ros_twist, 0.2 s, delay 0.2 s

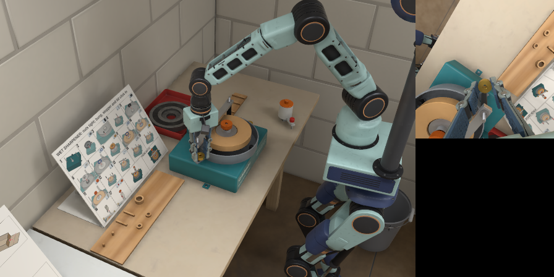R 498 197 955, 1 0 -100, 71 70 1, 28. Base. Camera 90 1328 2032, 25 -72 -64, -95 -33 1

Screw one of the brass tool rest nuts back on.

twist: {linear: {x: 0.029, y: -0.101, z: 0.111}, angular: {x: -0.01, y: 0.03, z: 1.35}}
gripper: {position: 0.000}
cmd_vel: {linear: {x: 0.000, y: 0.000}, angular: {z: 0.00}}
